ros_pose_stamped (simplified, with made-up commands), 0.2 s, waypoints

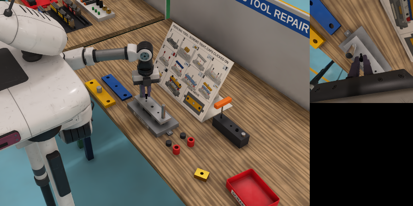R 642 175 102, 0 0 -100, 91 -42 0, 12. Base. Camera -26 -871 1140, 42 62 -66, 82 -57 -1
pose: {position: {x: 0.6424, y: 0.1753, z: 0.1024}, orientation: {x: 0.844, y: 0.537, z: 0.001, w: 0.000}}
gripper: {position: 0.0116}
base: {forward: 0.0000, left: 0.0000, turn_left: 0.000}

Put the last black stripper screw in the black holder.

pose: {position: {x: 0.6400, y: 0.1303, z: 0.1754}, orientation: {x: 0.844, y: 0.537, z: 0.001, w: 0.001}}
gripper: {position: 0.0000}
base: {forward: -0.0003, left: 0.0001, turn_left: 0.000}
